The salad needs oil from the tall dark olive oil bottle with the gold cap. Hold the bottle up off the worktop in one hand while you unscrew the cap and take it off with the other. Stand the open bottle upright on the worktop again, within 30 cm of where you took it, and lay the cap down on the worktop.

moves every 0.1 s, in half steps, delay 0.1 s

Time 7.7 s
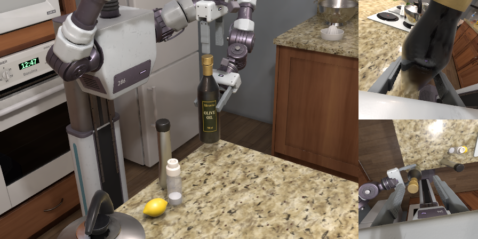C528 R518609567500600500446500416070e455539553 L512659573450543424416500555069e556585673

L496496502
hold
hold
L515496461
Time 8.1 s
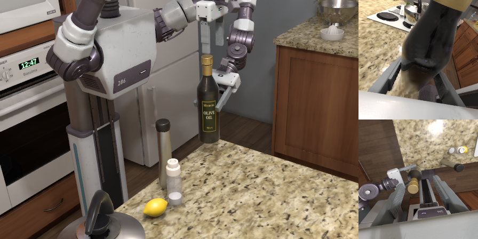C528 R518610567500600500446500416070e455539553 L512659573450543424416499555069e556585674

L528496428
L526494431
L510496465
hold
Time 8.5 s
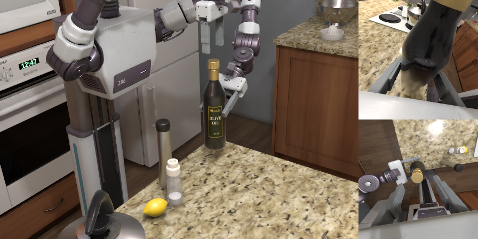C528 R519610566500600500446500416070e455540553 L516660563450543425416499555069e558585663

L495492506
hold
hold
hold
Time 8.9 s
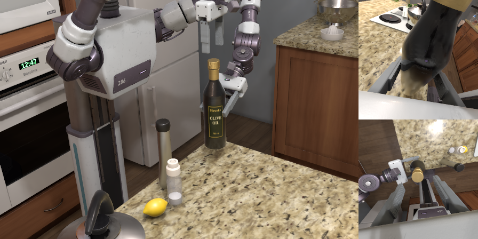C528 R518609567500600500446500416070e455539553 L516659564450543424416500555069e558585664

L500498497
hold
L499496502
hold
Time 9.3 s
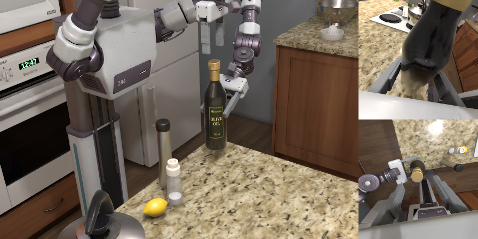C528 R518610566500600500446500416070e455539553 L517660563450543424416499555069e558585664

hold
hold
R496514499500498500488
R496530499
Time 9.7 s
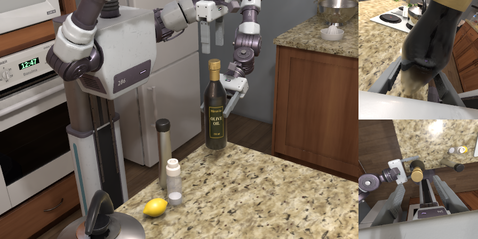C528 R518610567500600500446500416070e455539553 L517660563450543424416500555069e558585664

R497546500501500498500
R497552500501500498460e528538451
R496546499501500498460e532542452
R496530499501500498460e530538465
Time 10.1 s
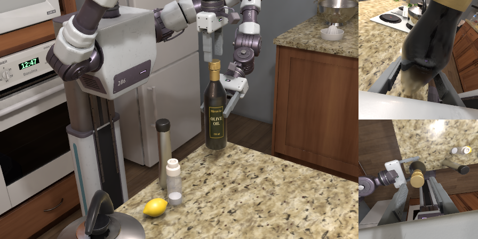C528 R519620567500600501446501416045e460546544 L517660563450543424416499555069e558585664

R497512500501500498460e518522483
R494504501500500500463 L494494501497500500500
hold
hold
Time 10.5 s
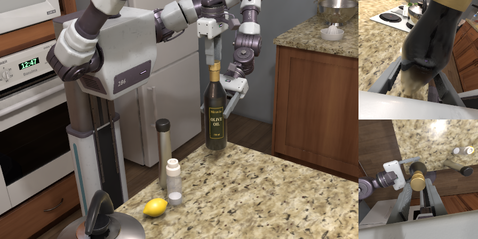C528 R519621567501600501446501416033e461548541 L516660563450543425416499555069e558585664

hold
R496500499498478499500e494490511
R496500499498450499500
R494500501500414500500e485480519
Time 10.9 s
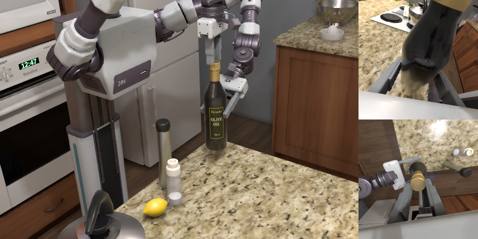C528 R519621567501600501452501412032e461548542 L517660563452543424415500553069e558585664

R494500501500390500500 L495492504
R494500501498376499500
R496500499498374499500
R496500499498376499500
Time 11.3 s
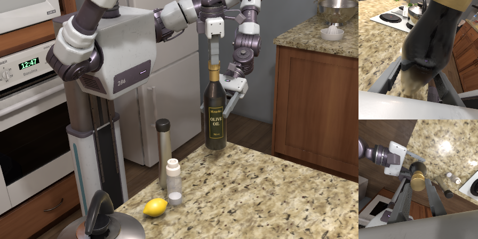C528 R519621567501600501520500402032e457544545 L517660563450543424416500555069e558585664

R496500499499378502500
R494500501499378502500
R494500501499376502500
R493500499500378500500e488484526
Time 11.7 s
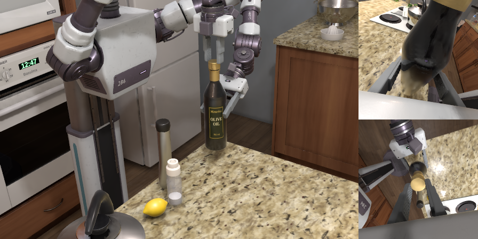C528 R519621567501600501590499455032e454540549 L517660563450542424416500555069e558586664

R493500499499378502500
R493500499497378500500
R492500501497376500500
R493500499499378502500e501498511
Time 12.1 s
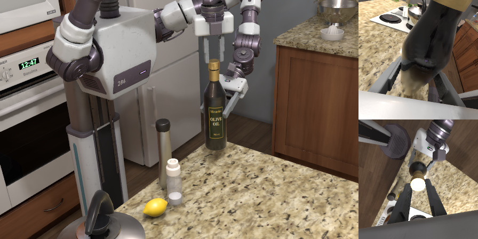C528 R519621567501600501597498524032e452538553 L516660563451543424416500555069e558586664

R493500499499380502500e508504503
R494500498499378502500e509504502
R494500498497378500500e508502503
R494500498497378500500
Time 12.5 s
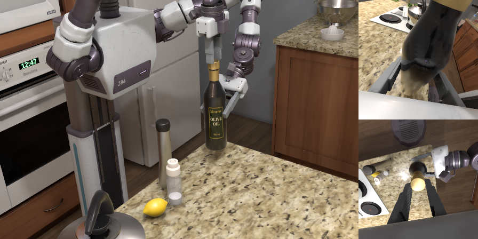C528 R519620567501600501541498591032e451537554 L516660563451543424416500555069e558585664

R493500499497378500500e505502506
R493498499497378500500e506504505
R494498498497378500500e507506501
R494498498497380500500e507504501
